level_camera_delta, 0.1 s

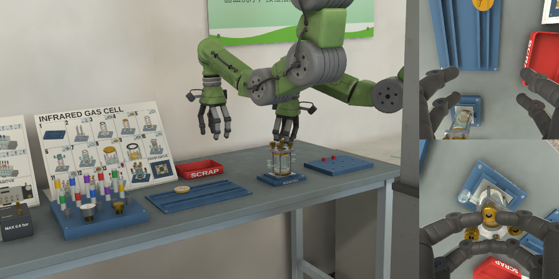R 228 338 1443, -13 99 7, -46 0 -89, 12, tips 18 -13 131, 18 14 132, -18 5 130, -18 -5 130. L 0 288 1420, 0 100 0, -45 0 89, 74, tips 19 45 146, 18 -45 147, -18 -45 146, -18 45 146. Base. Camera 467, -1 21 98, 100 5 0

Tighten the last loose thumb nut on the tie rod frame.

R501502501500510500488t500519485i500471478m500474479r500525478 L500500500500500500501t500500500i500500500m500500500r500501500 B500500500
